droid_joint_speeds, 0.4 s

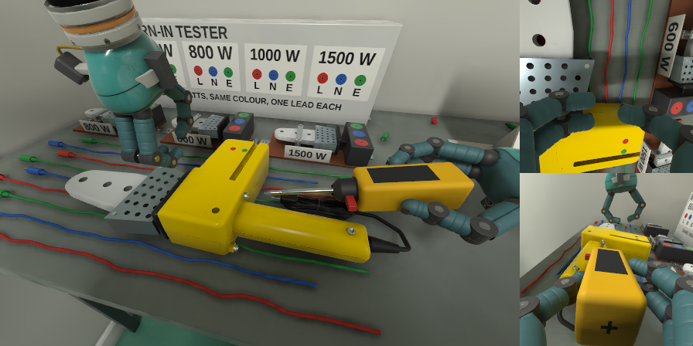R joints 75 61 -111 88 22 59 116, 395 -106 85, -12 98 -14, 97 14 18, 36, tips 0 -26 144, 12 29 146, -12 25 147. L joints 78 68 -80 127 -116 73 82, 411 199 86, 28 0 -96, 96 1 28, 20, tips 0 19 130, 12 -18 131, -12 -18 131. Torso joints 482. Base. Head 14 40. Camera 191 20 247, 75 18 -64, 23 -97 0

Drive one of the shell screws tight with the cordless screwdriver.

[0.12, 0.06, -0.06, 0.12, 0.00, -0.09, -0.05, 0.83, 0.000, 0.000, 0.000, 0.000, 0.000, 0.000, 0.000, 0.000, 0.000, 0.02, 0.04, 0.00, 0.03, 0.04, -0.01, -0.09, 0.76, 0.000, 0.022, 0.000, 0.000, -0.024, 0.000, 0.000, -0.022, -0.001, -0.003, 0.000, 0.000, 0.000, 0.00, 0.00]
